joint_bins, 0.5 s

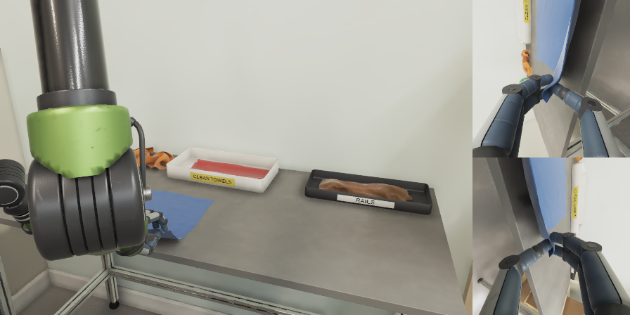R joints -38 -29 99 -18 -52 47, 373 -121 66, 90 1 -44, 44 0 90, 0, tips 0 -7 143, 12 6 145, -12 5 145. L joints -40 -29 99 -20 -53 50, 371 120 65, 90 1 -44, -44 -1 -90, 0, tips 0 5 143, 12 -6 145, -12 -6 145. Torso joints 835. Base. Camera -313 -570 566, 87 32 -37, 34 -94 0

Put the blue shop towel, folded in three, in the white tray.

152 137 157 144 94 91 0 128 128 128 128 128 128 128 128 128 157 136 158 148 96 81 1 128 128 128 128 128 128 128 128 128 128 128 128 128
